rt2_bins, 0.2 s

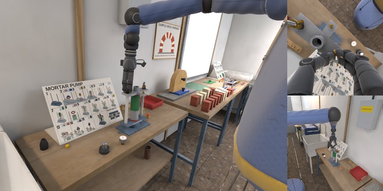R 751 -211 266, 0 1 -100, -61 79 1, 6, tips 0 -14 176, 15 10 176, -15 17 178. Base. Camera 149 402 528, 59 -74 -33, -76 -65 9

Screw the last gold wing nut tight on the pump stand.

0 128 128 128 128 129 101 255 128 128 128 128 128 128 128 127 127 128 128 128
